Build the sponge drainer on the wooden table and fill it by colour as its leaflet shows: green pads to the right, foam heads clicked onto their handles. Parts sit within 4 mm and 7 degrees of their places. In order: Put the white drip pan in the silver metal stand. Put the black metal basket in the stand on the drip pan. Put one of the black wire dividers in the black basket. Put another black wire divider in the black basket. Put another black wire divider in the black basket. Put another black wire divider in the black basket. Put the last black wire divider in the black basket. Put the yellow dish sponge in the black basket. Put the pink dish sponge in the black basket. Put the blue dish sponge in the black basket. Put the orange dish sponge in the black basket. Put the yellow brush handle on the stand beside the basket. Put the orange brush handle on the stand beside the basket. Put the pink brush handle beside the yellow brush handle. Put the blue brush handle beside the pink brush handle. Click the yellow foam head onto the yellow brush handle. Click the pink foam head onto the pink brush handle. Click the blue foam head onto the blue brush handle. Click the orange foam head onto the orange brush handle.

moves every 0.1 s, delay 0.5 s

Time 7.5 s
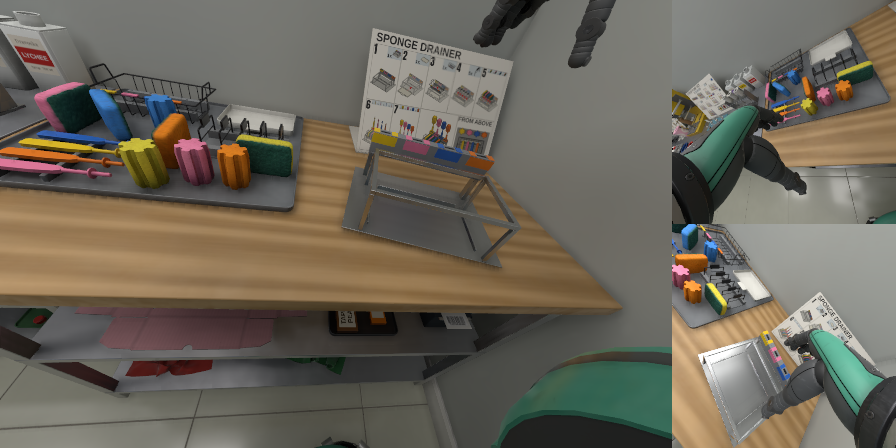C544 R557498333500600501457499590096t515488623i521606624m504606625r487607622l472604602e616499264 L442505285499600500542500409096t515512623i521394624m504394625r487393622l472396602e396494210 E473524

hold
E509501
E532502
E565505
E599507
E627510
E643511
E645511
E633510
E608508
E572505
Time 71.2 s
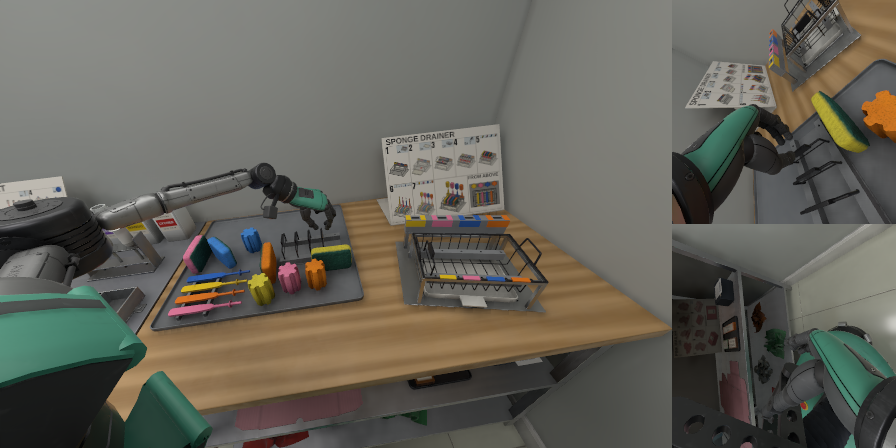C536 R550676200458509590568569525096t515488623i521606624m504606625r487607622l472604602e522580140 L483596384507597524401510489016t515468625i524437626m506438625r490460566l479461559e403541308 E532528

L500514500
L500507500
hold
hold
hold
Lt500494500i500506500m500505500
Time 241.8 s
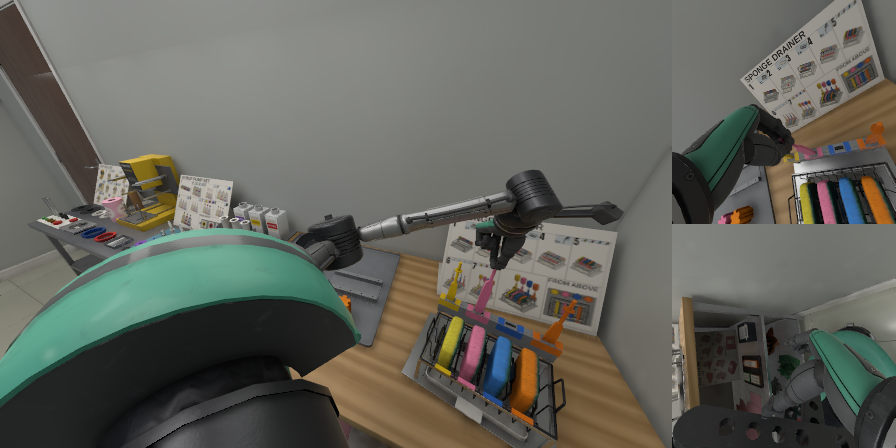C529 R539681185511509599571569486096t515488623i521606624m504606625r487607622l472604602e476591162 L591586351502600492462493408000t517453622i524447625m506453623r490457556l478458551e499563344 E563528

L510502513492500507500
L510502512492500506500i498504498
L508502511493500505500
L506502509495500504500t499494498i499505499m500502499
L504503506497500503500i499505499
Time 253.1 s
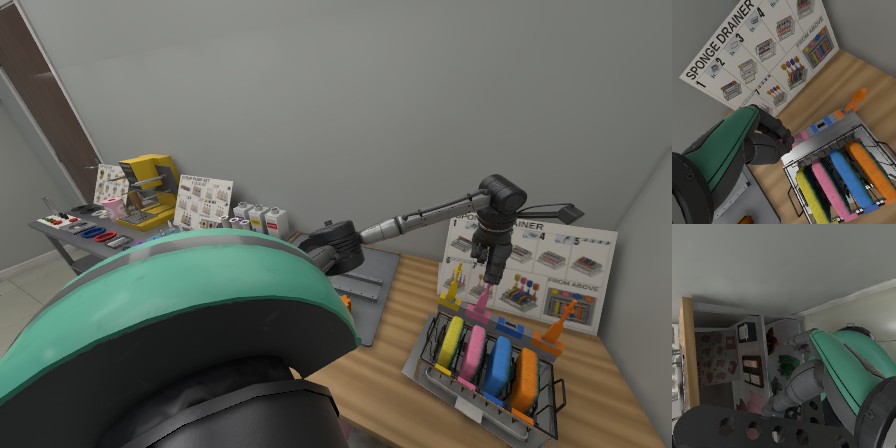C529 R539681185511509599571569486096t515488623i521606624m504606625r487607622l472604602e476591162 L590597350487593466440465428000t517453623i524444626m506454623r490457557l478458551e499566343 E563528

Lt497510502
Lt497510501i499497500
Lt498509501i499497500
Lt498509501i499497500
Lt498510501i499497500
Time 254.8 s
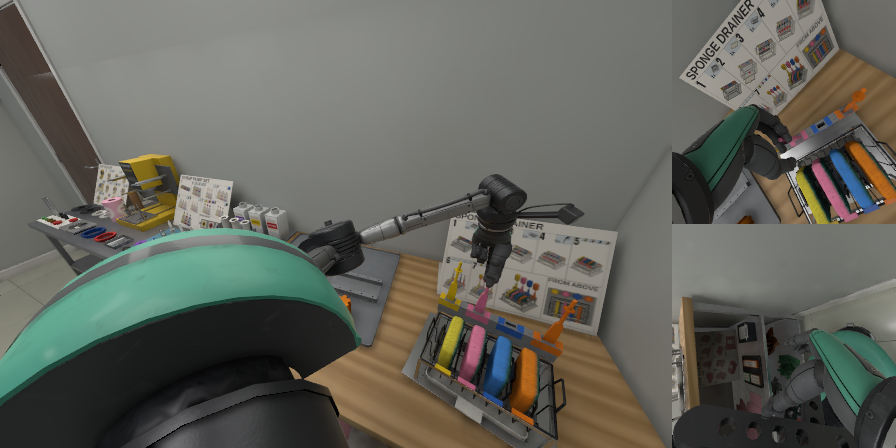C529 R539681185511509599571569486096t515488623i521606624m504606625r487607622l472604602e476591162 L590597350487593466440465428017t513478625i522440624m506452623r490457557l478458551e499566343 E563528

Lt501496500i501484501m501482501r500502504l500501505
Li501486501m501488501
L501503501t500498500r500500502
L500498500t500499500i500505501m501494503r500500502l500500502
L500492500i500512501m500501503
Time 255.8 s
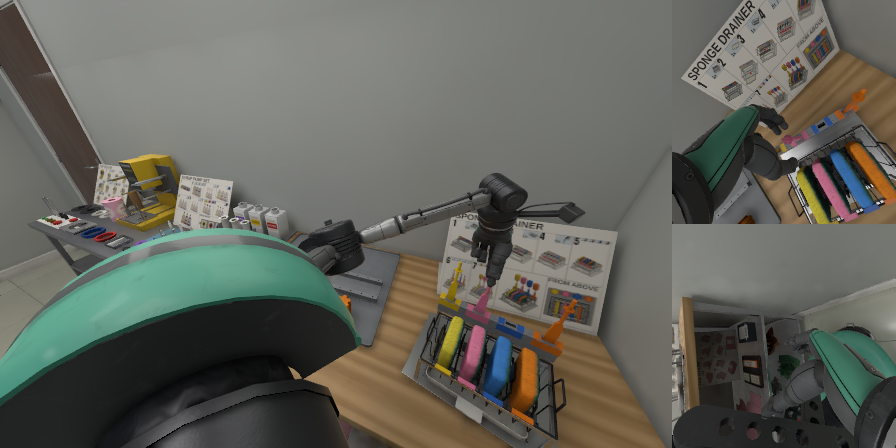C529 R539681185511509599571569486096t515488623i521606624m504606625r487607622l472604602e475591162 L590595350487593466440465428047t515479625i524419626m507416625r490461564l478461559e499565343 E563528

L497482496
L498490497
hold
hold
hold
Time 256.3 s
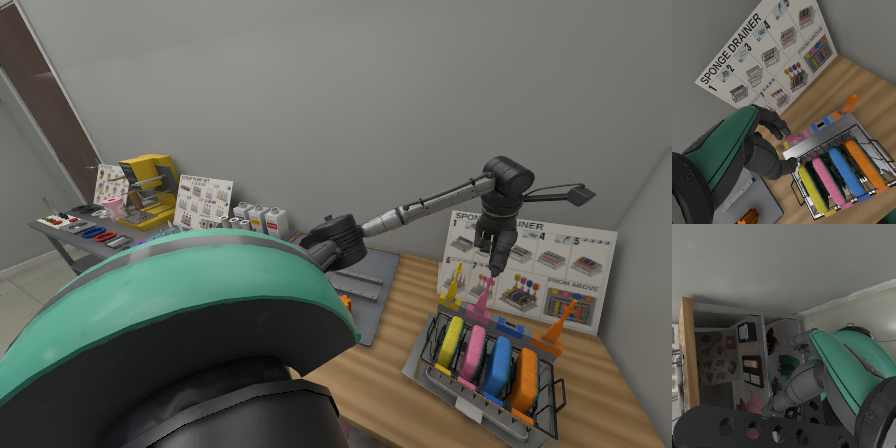C529 R539681185511509599571569486096t515488623i521606624m504606625r487607622l472604602e476591162 L588585348487593466440465428036t515479625i524428625m506427626r490460566l478461560e500562344 E563528

Li500499500
Lt500505501i499493502m499506497
Lt500516502i497482502m498521483
Lt500526500i494474500m499526466
Lt500527497i493476496m501520459
Li494485496m501509471
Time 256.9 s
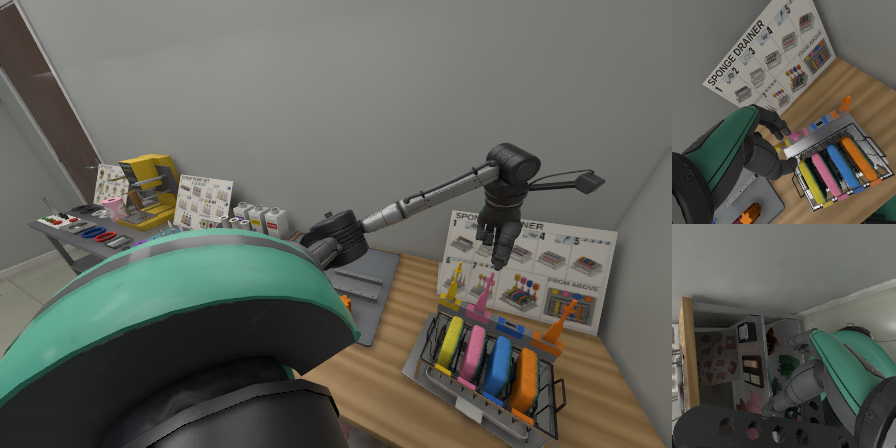C529 R539681185511509599571569486096t515488623i521606624m504606625r487607622l472604602e476591162 L588582348487593466440465428036t515479625i524428625m507427626r490460566l478461560e500561344 E563528

Lm501501486
Lm500500493
hold
hold
hold
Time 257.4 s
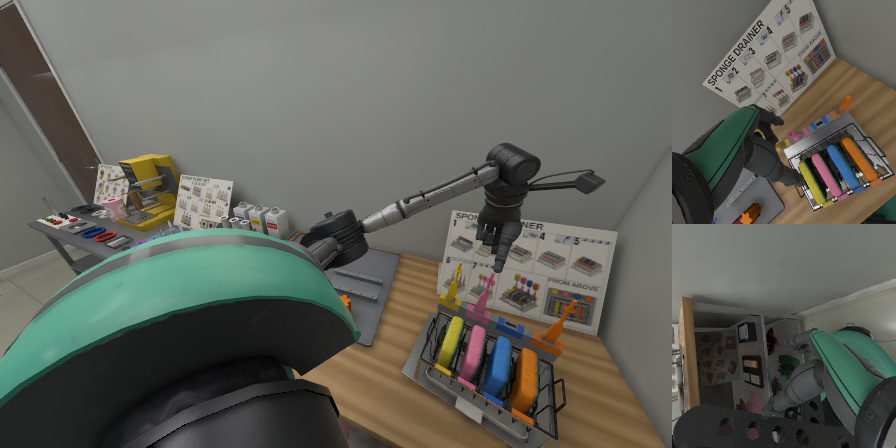C529 R539681185511509599571569486096t515488623i521606624m504606625r487607622l472604602e476591162 L588582348487593466440465428066t515509624i516399625m506456582r490460566l478461560e500561344 E563528

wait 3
L489504502501499500500t500490501i500504501
L477509505502499499500t500485502i500510502e472501508
L461515509503498499500t500485498i500511501
L451518511503497499500t500488491i500513497
L443521512503497499500t501488484i500512491
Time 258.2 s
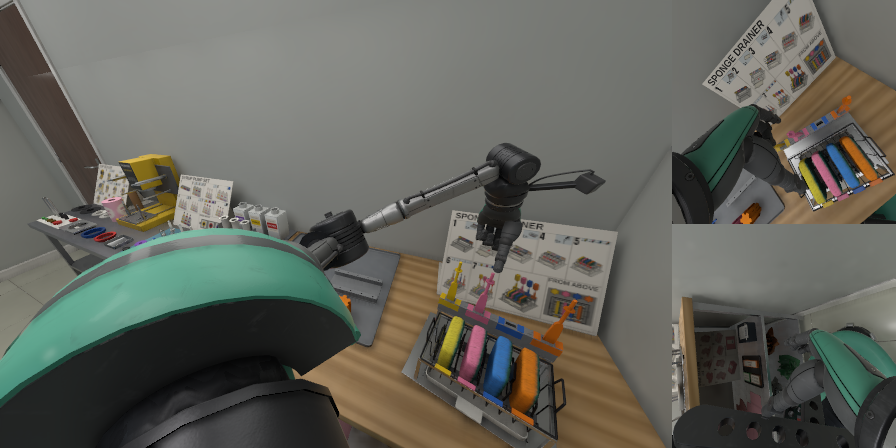C529 R539681185511509599571569486096t515488623i521606624m504606625r487607622l472604602e476591162 L588582348487593466440465428071t515512623i515394624m506456575r490460566l478461560e500561344 E563528

L441522512503497499500t501491485i501513484
L440523513503497500500t501490491i501511486
L440523513503497500500t501489497i501510492
L440522514504497499500t500495499i500501498
L441522515504497499500t500497499i500503499m500500499r500500499l501500499e453423478
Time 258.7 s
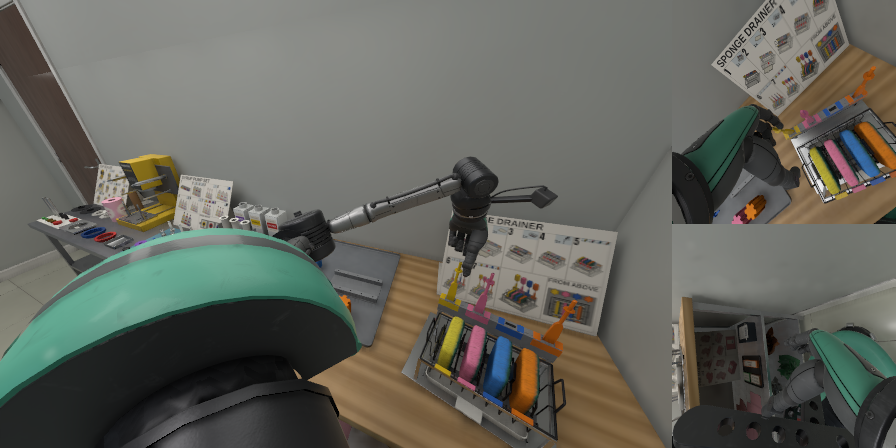C529 R539681185511509599571569486096t515488623i521606624m504606625r487607622l472604602e476591162 L569590352490595470443470424040t516490616i515413622m506456575r490460566l478461560e477561348 E563528

L441522518503497499500t500502499i501503499r499500500l501500500e465433473
L441523520503496499500t501499500i501505500
L442524522503496499500r500500501
L443523523504496499500t500497500i500502500m500500501
L444523525504497499500i500503499m501500500r500500499l500500499
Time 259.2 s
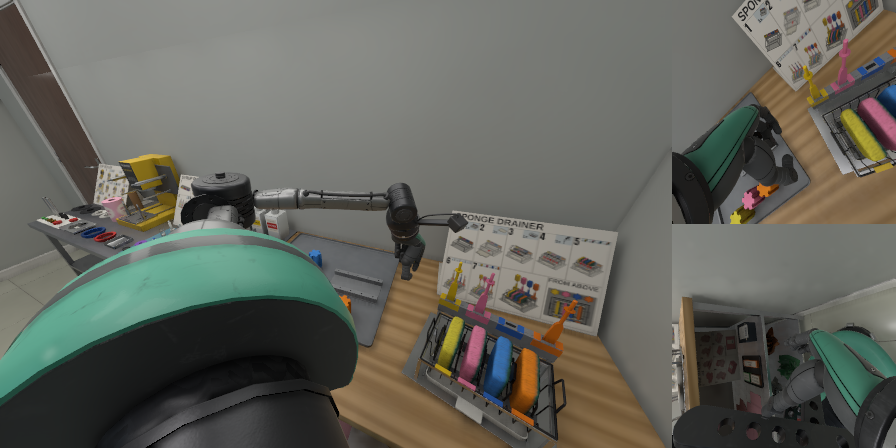C529 R539681185511509599571569486096t515488623i521606624m504606625r487607622l472604602e476591162 L539602359492597476446476419022t516478607i516425608m506456574r490460566l478461560e445532343 E563528

L445523526504497499500t500499500i500501500m500500501r500500499l500499500
L446524529504497499500i500502500m500500499
L447524531504497500500i500499500m499500500r500500501
L447524532504496500500i500499500
L449523533504496500500l500501500
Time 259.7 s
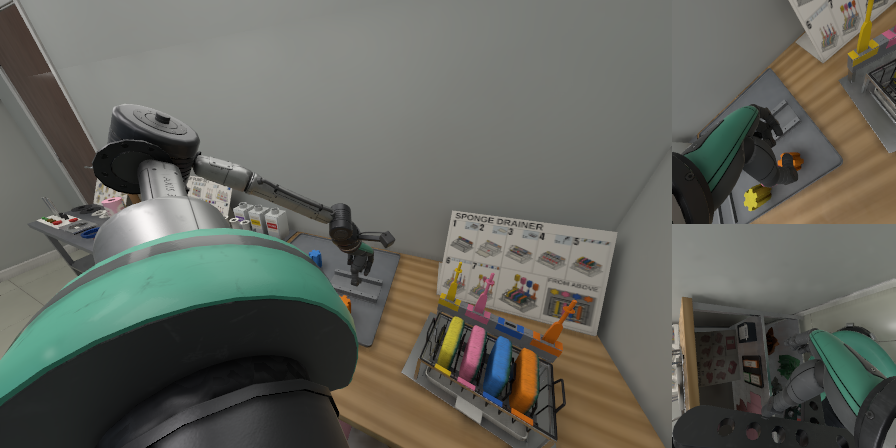C529 R539681185511509599571569486096t515488623i521606624m504606625r487607622l472604602e476591162 L510614370496598481451482415017t517476606i517431607m506456574r490460566l479461560e435513331 E563528

L450523535504497499500
L451523537504497500500m501500500
L452523538505497500500
L453522539505496500500
L453522540504497499500
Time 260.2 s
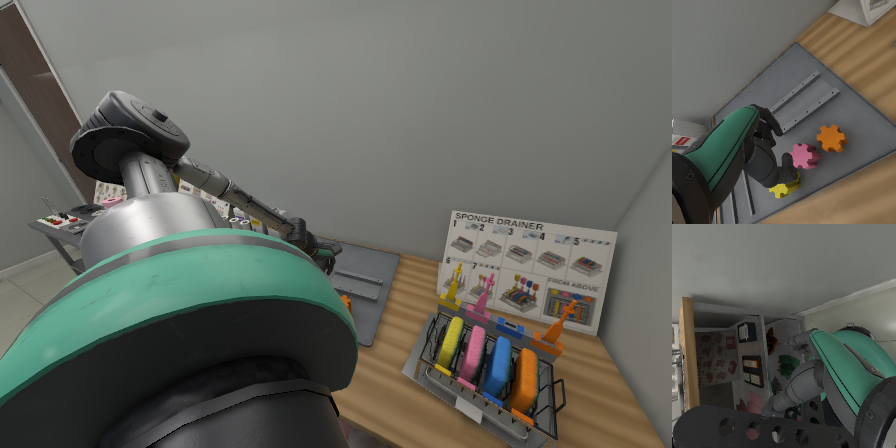C529 R539681185511509599571569486096t515488623i521606624m504606625r487607622l472604602e476591162 L483627386498599487456488411017t517476606i517431607m506456574r490460566l479461560e434512330 E563528

L454521540504497500500
L456521538504497500500
L461519535504497499500
L469515527503497499500
L479510520503498500500
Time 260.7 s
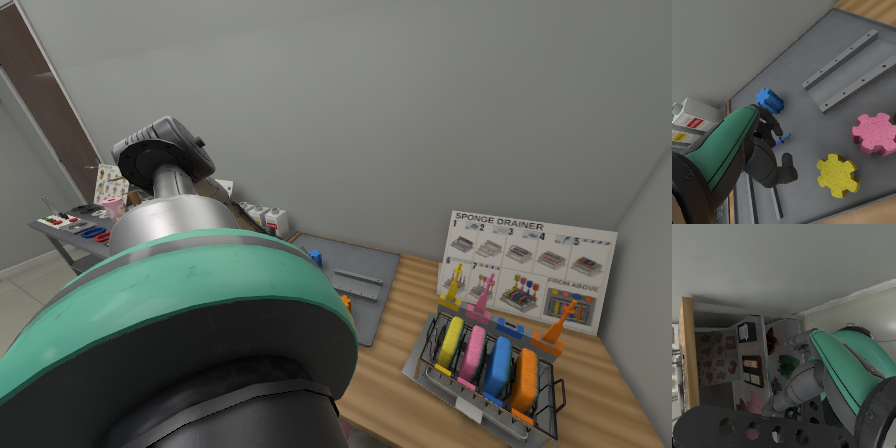C529 R539681185511509599571569486096t515488623i521606624m504606625r487607622l472604602e476591162 L459639405500600494461494408017t517476606i517431607m507456574r490460566l478461560e441521338 E563528

L490505511
hold
hold
hold
hold
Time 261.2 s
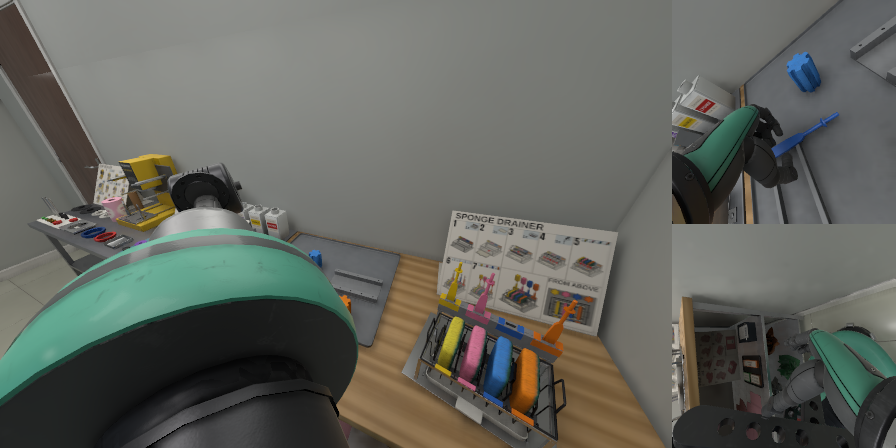C529 R539681185511509599571569486096t515488623i521606624m504606625r487607622l472604602e476591162 L441648419501600498464499407017t517476606i517431607m507456574r490460566l478461560e444538343 E563528

L502502502501500500500
L503504503
L503510502501500500500
L501515501
L501517500
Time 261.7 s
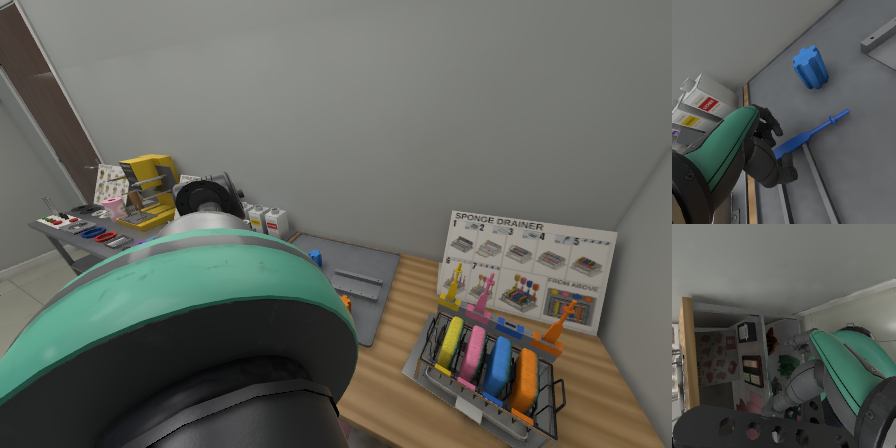C529 R539681185511509599571569486096t515488623i521606624m504606625r487607622l472604602e476591162 L440648421501600499465499406017t517476606i517431607m507456574r490460566l478461560e444540343 E563528

L500514500
L500508500
hold
hold
hold
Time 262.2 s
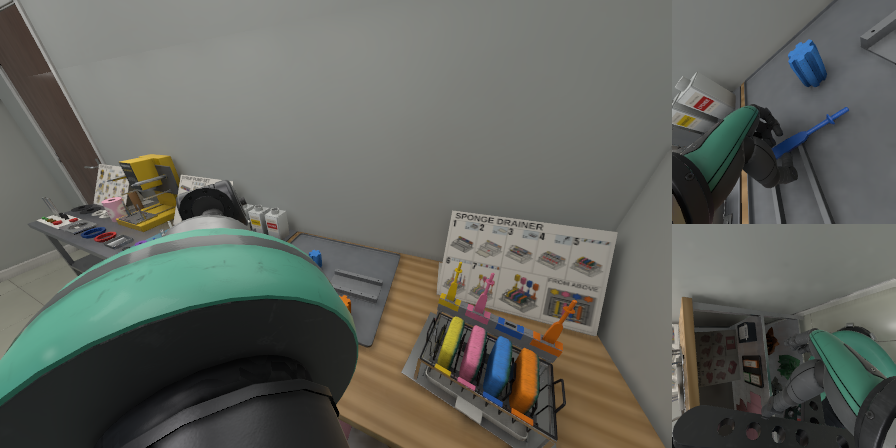C529 R539681185511509599571569486096t515488623i521606624m504606625r487607622l472604602e476591162 L440654421501600500465500407017t517476606i517431607m507456574r490460566l478461560e444545343 E563528

Lt500495500i500505500
hold
Li500505500
Li500505500
Lt500499500i500505500
Lt501498500i501505500
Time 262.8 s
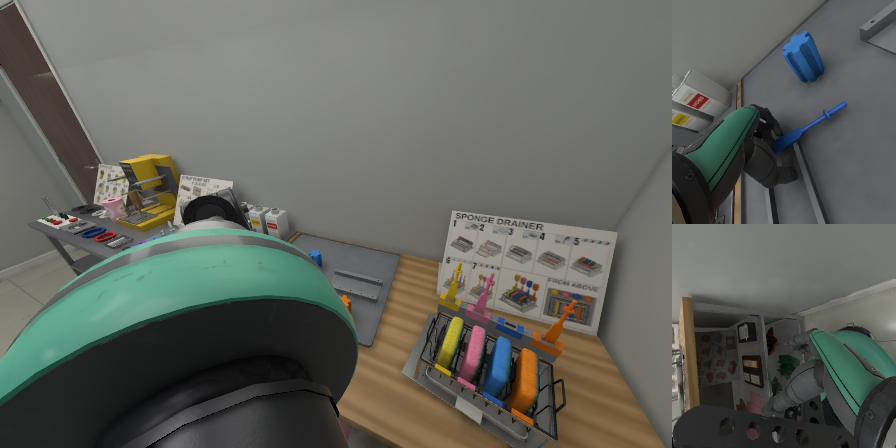C529 R539681185511509599571569486096t515488623i521606624m504606625r487607622l472604602e476591162 L440656421501600501465501406016t517475607i517432608m507456574r490460566l478461560e444548343 E563528

Lt500501499i500501499
Lt500498498i500502498m500500498r500500498l501499498
Lt500496498i500503498m500500497r500500497
Lm500500497r500500497l501500497
L500496500t501496499i501505499m500500497r500500497l501500497
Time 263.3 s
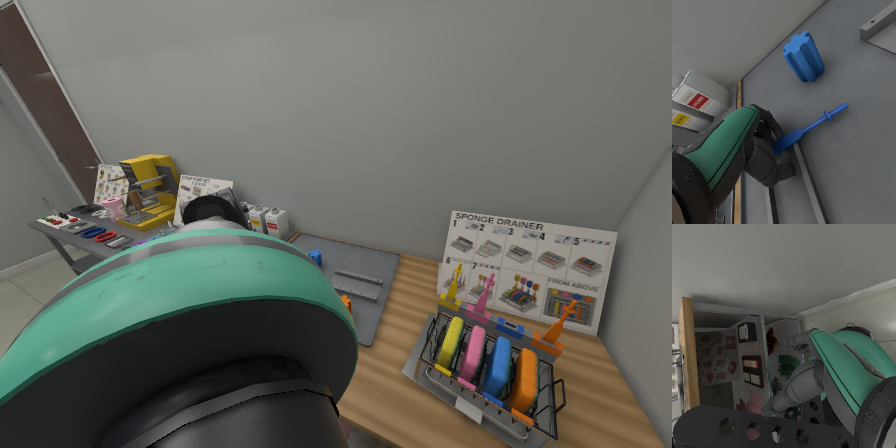C529 R539681185511509599571569486096t515488623i521606624m504606625r487607622l472604602e476591162 L440656421501600501465501406008t517471607i518439608m507456574r490460566l478461560e444548343 E563528

L500491500t500497499m500500497r500500497
L500484500i501506498m500500497r500500497l500500498
L500479499m500500497r500500497l500500498
L500477500
L500479500m500500497r500499497l500499498
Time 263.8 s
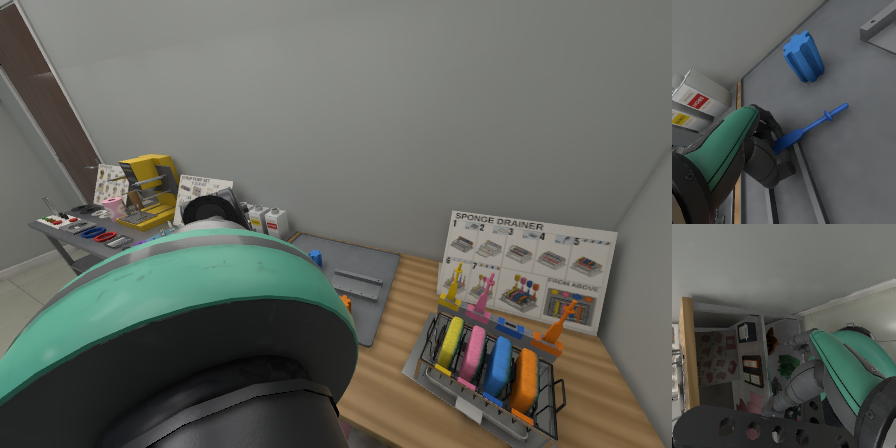C529 R539681185511509599571569486096t515488623i521606624m504606625r487607622l472604602e476591162 L441655421501600500465501406007t518469606i518439608m507456570r490460563l479461557e444547343 E563528

L500486499
L500493499m500500497l500499498
hold
Lm500499498r500499499l500499499
hold
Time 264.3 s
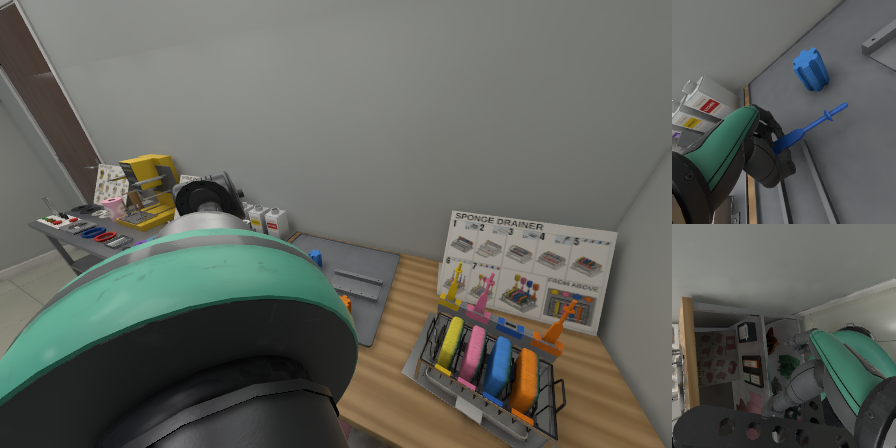C529 R539681185511509599571569486096t515488623i521606624m504606625r487607622l472604602e476591162 L440646422500600501465501406006t518469606i518439608m507456566r490460559l479460553e444538343 E563528

L500500500
Lr499499499
Le495502498
L499500500e491502495
Le490503495
L499499499
Le492502496
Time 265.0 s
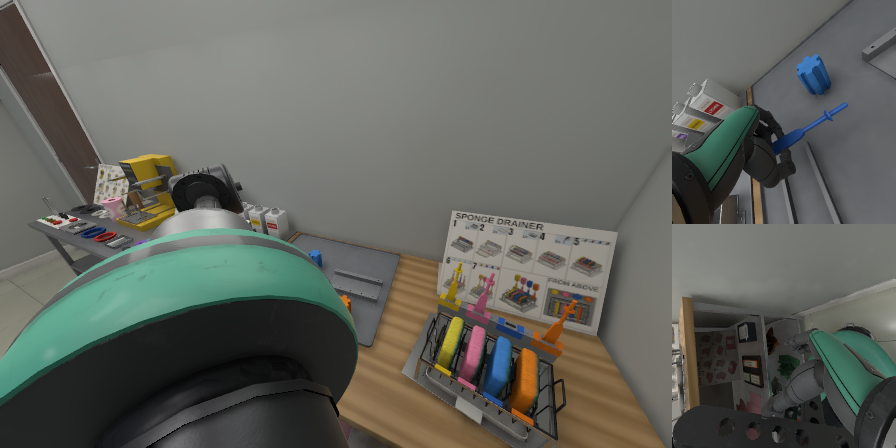C529 R539681185511509599571569486096t515488623i521606624m504606625r487607622l472604602e476591162 L440644421501600501465501406007t518469606i518439608m507455562r490458557l478459551e444536343 E563528

L499500499
Le492504496
hold
L500500500e492503495
Le492504496
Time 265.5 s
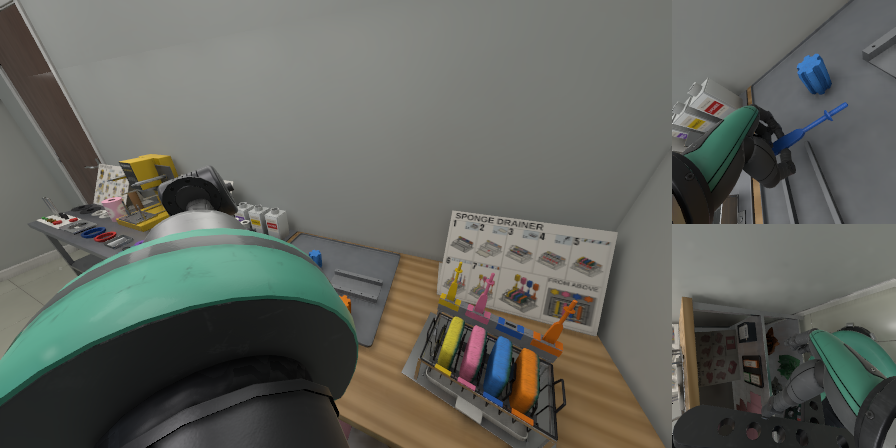C529 R539681185511509599571569486096t515488623i521606624m504606625r487607622l472604602e476591162 L440644421501600501464501407007t518469606i518439608m507455562r490458556l478459551e440537341 E563528

Le492504495
Le492505495
L500500499
Le492504495
hold
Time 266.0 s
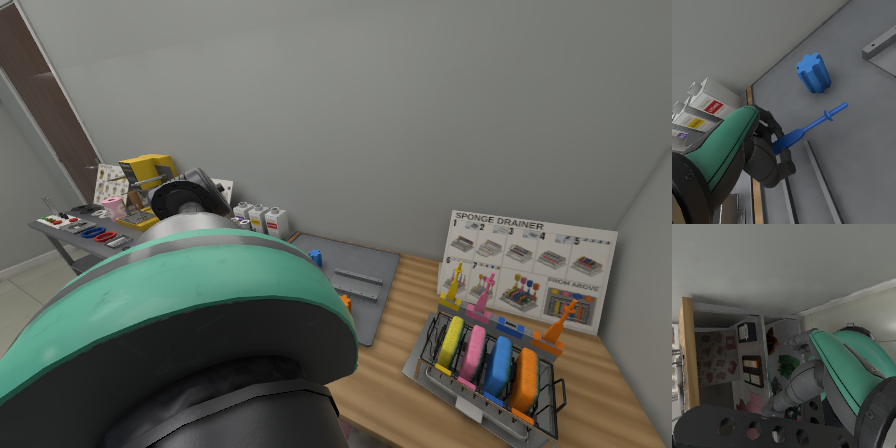C529 R539681185511509599571569486096t515488623i521606624m504606625r487607622l472604602e476591162 L440645421500600501464501407007t518469606i518439608m507455562r490458556l478459551e436539339 E563528

hold
hold
L500500500
hold
hold
